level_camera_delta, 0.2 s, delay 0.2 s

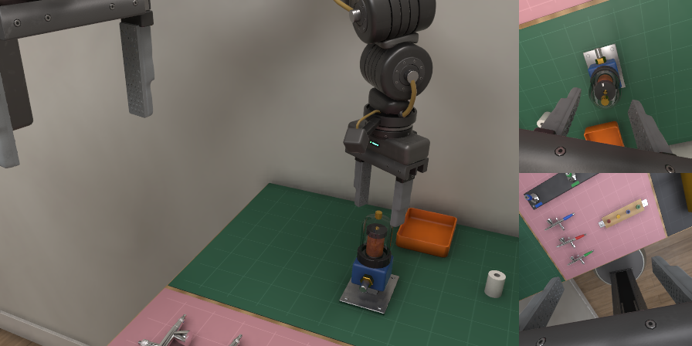R -135 149 385, 0 100 0, -61 0 -79, 110. L 175 402 695, 0 100 0, -59 0 81, 60. Camera 553, 0 45 89, 100 0 0

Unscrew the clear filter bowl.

R500500500 L500561500500510500500
